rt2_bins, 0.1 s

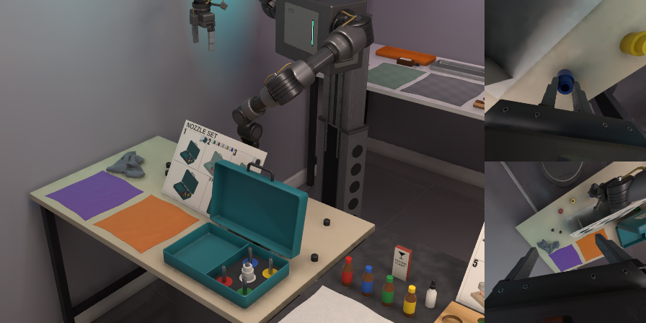R 520 -85 552, 0 0 -100, 0 100 0, 110. L 453 124 50, 0 0 -100, -62 -78 0, 27. Base. Camera 1558 1872 1230, -46 -75 -47, -85 53 -2

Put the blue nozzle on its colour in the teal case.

0 128 128 128 128 128 128 0 128 128 141 128 128 128 207 128 128 128
